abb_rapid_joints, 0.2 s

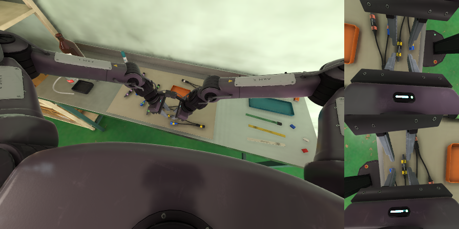R joints 91 27 -116 109 -38 -6 83, 401 45 59, 6 44 -89, 99 -12 1, 32. L joints 97 45 -124 111 -38 9 57, 406 91 59, -5 -46 -89, -99 11 -1, 32. Torso joints 759. Base. Camera 108 20 629, 45 6 -89, 15 -99 1
T_ROB_R: MoveAbsJ [90.6,26.8,-116.2,108.7,-37.9,-5.7,83.5], vmax, fine, tool0;
T_ROB_R: g_MoveTo 31.8;
T_ROB_L: MoveAbsJ [96.7,45.3,-124.0,111.0,-38.2,9.4,57.0], vmax, fine, tool0;
T_ROB_L: g_MoveTo 32.2;
Set_torso [759.2];
Set_base [0.0,0.0,0.0];

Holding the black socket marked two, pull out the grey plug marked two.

T_ROB_R: MoveAbsJ [90.5,27.0,-116.3,108.3,-37.8,-5.0,83.2], vmax, fine, tool0;
T_ROB_L: MoveAbsJ [96.7,44.9,-124.0,110.6,-38.3,9.6,57.1], vmax, fine, tool0;
Set_base [0.2,-0.9,0.0];
